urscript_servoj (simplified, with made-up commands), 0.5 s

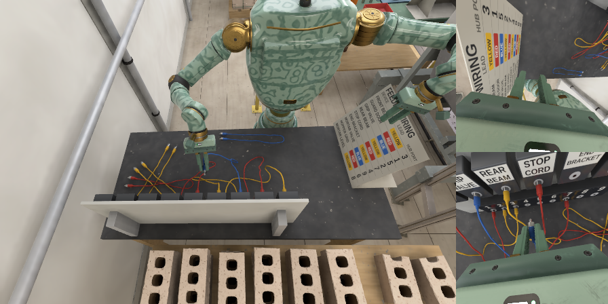R joints 23 56 -11 116 79 -96 52, 500 -375 217, 56 5 -83, 9 -100 -1, 13. L joints 89 77 -73 121 142 -105 75, 373 293 313, -1 -34 -94, -5 -94 34, 26. Torso joints 377. Base. Camera 877 -225 969, -51 -7 -86, -1 100 -7
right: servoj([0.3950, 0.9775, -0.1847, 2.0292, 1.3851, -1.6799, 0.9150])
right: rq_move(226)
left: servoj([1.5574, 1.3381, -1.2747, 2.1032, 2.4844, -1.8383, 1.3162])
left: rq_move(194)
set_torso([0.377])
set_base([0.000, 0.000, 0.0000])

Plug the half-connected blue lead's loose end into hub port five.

right: servoj([0.2084, 0.8018, -0.1564, 1.8347, 0.9552, -1.2601, 0.6818])
right: rq_move(255)
left: servoj([1.5579, 1.3369, -1.2749, 2.1018, 2.4850, -1.8400, 1.3172])
